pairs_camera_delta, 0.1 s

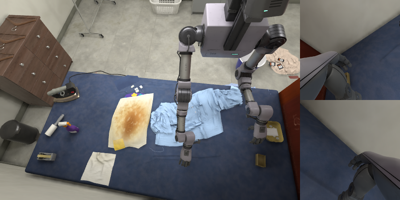R 279 449 1256, 1 51 86, -11 86 -51, 79, tips 15 0 125, 25 93 125, 5 94 125, -15 94 122, -38 93 108. L 699 247 1136, 8 42 90, 4 -91 42, 75, tips 15 -2 124, 25 -92 125, 5 -92 125, -15 -91 122, -37 -91 108. Base. Camera 1418, -8 -42 -90

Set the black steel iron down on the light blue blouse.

R: position x=-45 y=+7 z=+2 rotation rx=-7.1 ry=-4.2 rz=+1.2 thumb thumb_x=+0 thumb_y=+0 thumb_z=+0 index index_x=+0 index_y=+0 index_z=+0 middle middle_x=+0 middle_y=+0 middle_z=+0 ring ring_x=+0 ring_y=+1 ring_z=+0 little little_x=+0 little_y=+0 little_z=+0 | L: position x=+0 y=+0 z=+0 grip=+1 thumb thumb_x=+0 thumb_y=+0 thumb_z=+0 index index_x=+1 index_y=+0 index_z=+0 middle middle_x=+0 middle_y=-1 middle_z=+0 ring ring_x=+0 ring_y=+0 ring_z=+0 little little_x=+0 little_y=+0 little_z=+0
